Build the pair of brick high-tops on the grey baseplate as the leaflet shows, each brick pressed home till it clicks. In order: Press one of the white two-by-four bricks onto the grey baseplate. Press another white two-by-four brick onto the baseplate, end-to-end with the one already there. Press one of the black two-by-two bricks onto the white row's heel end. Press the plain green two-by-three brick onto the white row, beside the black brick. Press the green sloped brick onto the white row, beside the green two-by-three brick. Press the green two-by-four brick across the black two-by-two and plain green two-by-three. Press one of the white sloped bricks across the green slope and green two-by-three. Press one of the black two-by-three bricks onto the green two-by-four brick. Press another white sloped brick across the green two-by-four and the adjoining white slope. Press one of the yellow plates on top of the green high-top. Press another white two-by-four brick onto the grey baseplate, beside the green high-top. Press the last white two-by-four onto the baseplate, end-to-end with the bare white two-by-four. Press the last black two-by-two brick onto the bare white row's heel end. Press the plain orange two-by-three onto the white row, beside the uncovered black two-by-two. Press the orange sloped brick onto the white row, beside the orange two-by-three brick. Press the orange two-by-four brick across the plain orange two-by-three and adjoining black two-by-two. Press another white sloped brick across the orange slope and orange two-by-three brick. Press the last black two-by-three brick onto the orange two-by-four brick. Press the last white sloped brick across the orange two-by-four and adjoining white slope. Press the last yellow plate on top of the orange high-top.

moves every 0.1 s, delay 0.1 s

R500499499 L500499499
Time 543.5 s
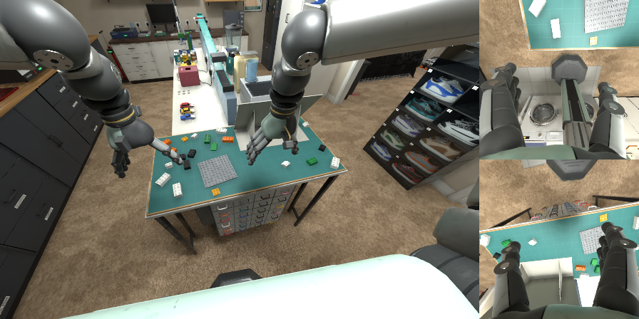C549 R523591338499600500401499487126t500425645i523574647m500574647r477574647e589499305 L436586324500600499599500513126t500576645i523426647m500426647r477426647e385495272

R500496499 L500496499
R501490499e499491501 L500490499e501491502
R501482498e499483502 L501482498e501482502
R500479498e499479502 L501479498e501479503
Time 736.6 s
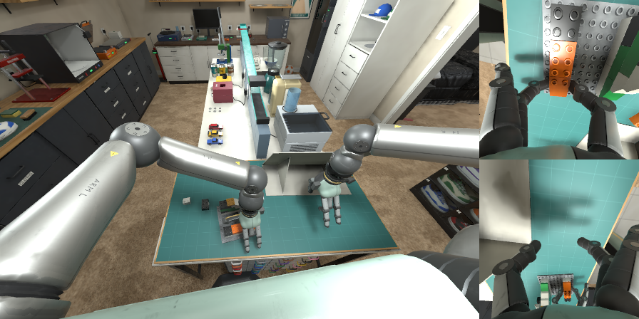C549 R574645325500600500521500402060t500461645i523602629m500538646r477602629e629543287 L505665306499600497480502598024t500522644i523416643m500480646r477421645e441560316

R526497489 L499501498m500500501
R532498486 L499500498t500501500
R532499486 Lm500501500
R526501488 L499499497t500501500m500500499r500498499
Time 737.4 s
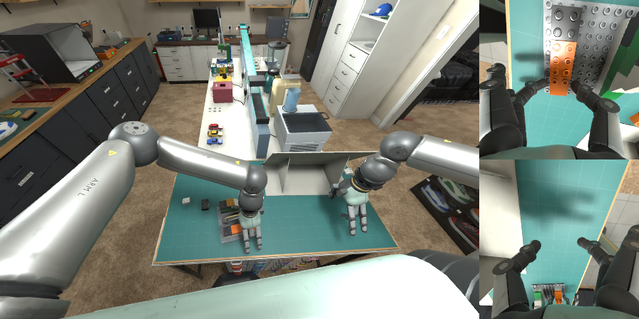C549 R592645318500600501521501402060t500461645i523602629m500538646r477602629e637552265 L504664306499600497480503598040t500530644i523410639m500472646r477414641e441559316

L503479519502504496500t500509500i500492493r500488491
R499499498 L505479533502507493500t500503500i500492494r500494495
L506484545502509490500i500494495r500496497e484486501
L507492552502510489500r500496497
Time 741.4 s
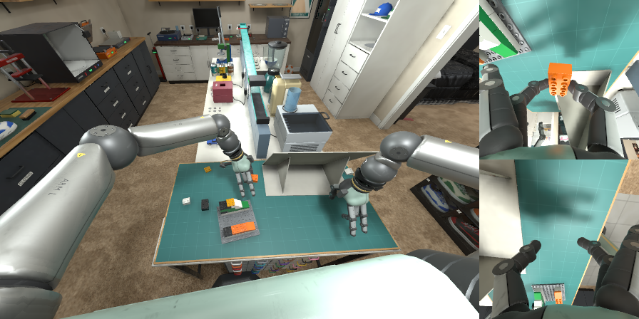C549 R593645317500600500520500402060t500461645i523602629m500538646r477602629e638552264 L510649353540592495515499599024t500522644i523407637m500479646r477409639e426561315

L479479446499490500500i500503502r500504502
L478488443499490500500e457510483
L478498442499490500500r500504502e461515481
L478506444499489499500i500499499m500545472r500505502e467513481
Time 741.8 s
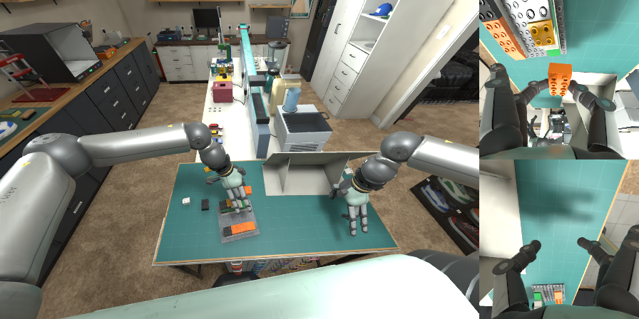C549 R593645317500600500520500402060t500461645i523602629m500538646r477602629e638552264 L500641330540592501499499600024t500522644i523412641m500479646r477414641e403561309

L479516447499490500500
L482526453499492500500r500505502
L486528462499493500500r500504502
L488523471499495500500
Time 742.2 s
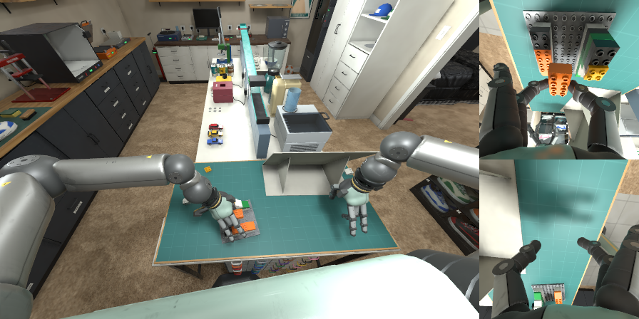C549 R593645317500600500520500402060t500461645i523602629m500538646r477602629e638552264 L491649309540592507485500599024t500522644i523415643m500480646r477419644e391569301

L492515481499497500500
L495508489
L498503495500499500500
hold
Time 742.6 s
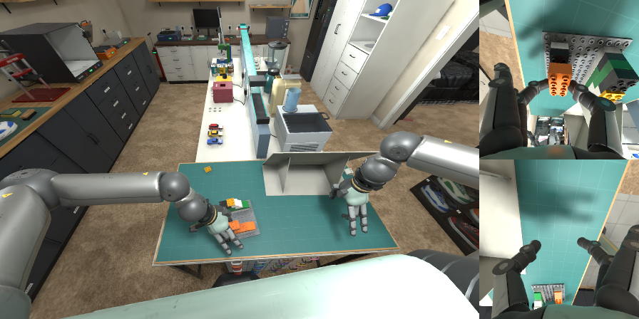C549 R593645317500600500520500402060t500461645i523602629m500538646r477602629e638552264 L488655302539592508480500598024t500522644i523416643m500480646r477422645e387575297

hold
hold
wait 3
L499504498499501500500
L500509497497503500500
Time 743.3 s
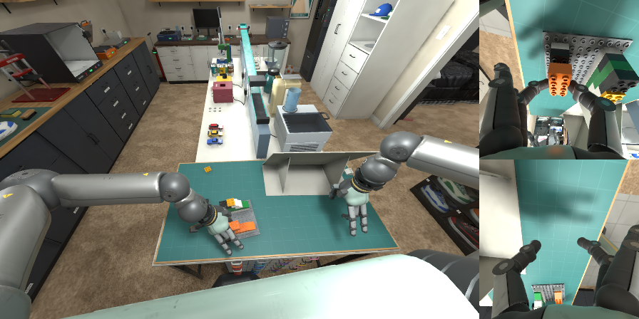C549 R593645317500600500520500402060t500461645i523602629m500538646r477602629e638552264 L488655302539592508480500598024t500522644i523416643m500480646r477422645e387575297

L500508498
L500505499
L499502500
L499500500
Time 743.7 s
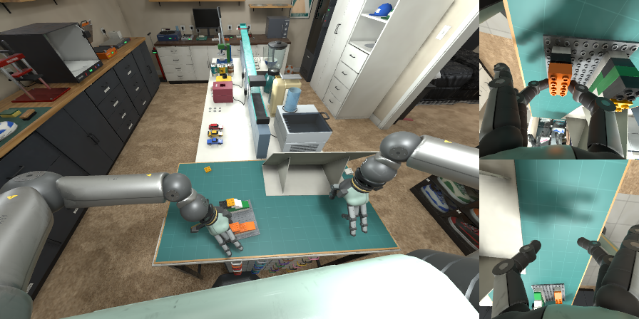C549 R593645317500600500520500402060t500461645i523602629m500538646r477602629e638552264 L488658302539592504482503598024t500522644i523416643m500480646r477422645e387577296

L500500500
L501500498
L500500497
L499500496
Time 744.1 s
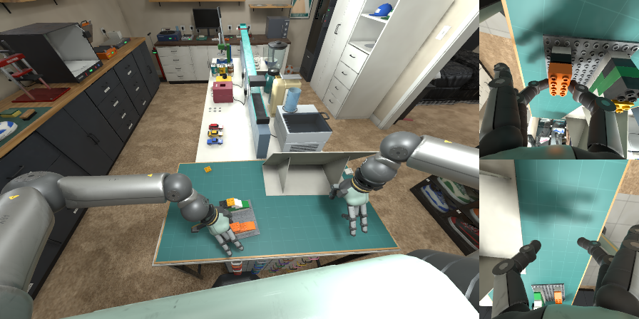C549 R593645317500600500520500402060t500461645i523602629m500538646r477602629e638552264 L489659302539592504482503598024t500522644i523416643m500480646r477422645e388577297

L497500497
L496500499
L498504500
L500508500
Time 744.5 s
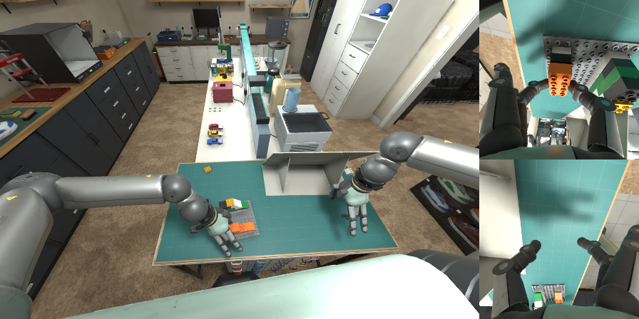C549 R593645317500600500520500402060t500461645i523602629m500538646r477602629e638552264 L488659302539592504483503598024t500521644i523416643m500479646r477422645e387577296

L500511500
L500514499
L500512499t500471486m500545473
hold
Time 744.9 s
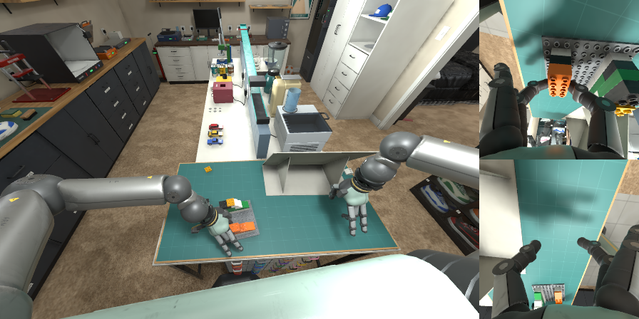C549 R593645318500600501520501402060t500461645i523602629m500538646r477602629e638552265 L489661303540591505483503598024t500521643i523416643m500479645r477422645e387579296

hold
L500507499t500485494i500498499m500525490
L500504499t500501500i500499500m500501500
L500502499m500501500
L500500499m500500501
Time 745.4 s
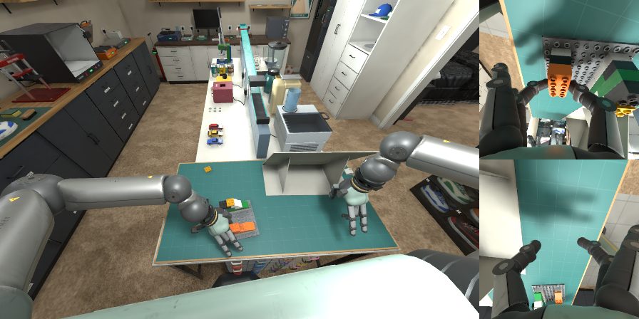C549 R593645318500600500520500402060t500461645i523602629m500538646r477602629e638552265 L488660302540592504483503598027t500522643i523415643m500478646r477422645e387578296

L500498499t500501500i500501500m500501500
Li500499500m500500499r500498499
L499497499t500505500i500497498m500496499r500494497
L499495499t500511501i500489493m500490500r500486492
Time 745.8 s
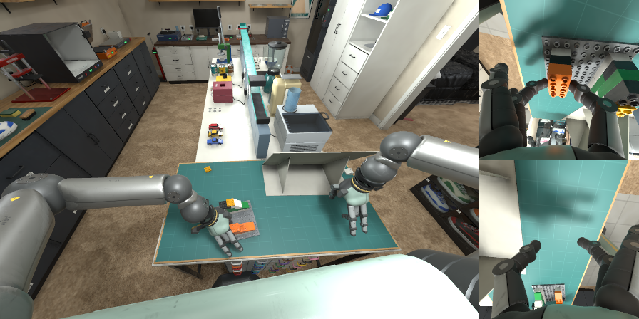C549 R593645317500600500520500402060t500461645i523602629m500538646r477602629e638552264 L488660302539592504483503598030t500524643i523415643m500476646r477421645e387578296

L497489500500498500500t500515501i500489492m500487500r500484490
L493481503499494501500t500513501i500490493m500488501r500484490
L482473510498485503500i500495496m500493501r500488491e494476504
L470471517497475505500i500495496r500492494
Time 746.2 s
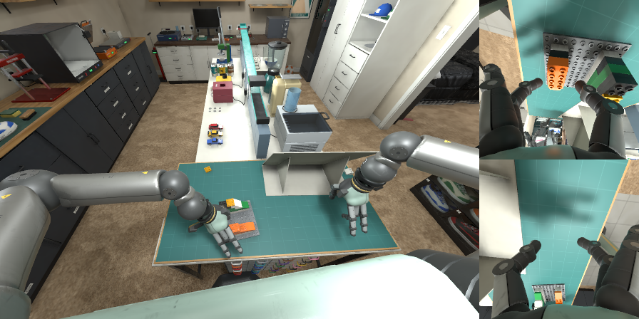C549 R593645317500600500520500402060t500461645i523602629m500538646r477602629e638552264 L486654303538592506475504597055t500537645i523406636m500464646r477403634e386575296

L460481523494467507500m500499500
L455494527492463507500i500496497r500496496
L453502530491461506500i500496497r500498498
L453507530491461505500i500496497r500498498
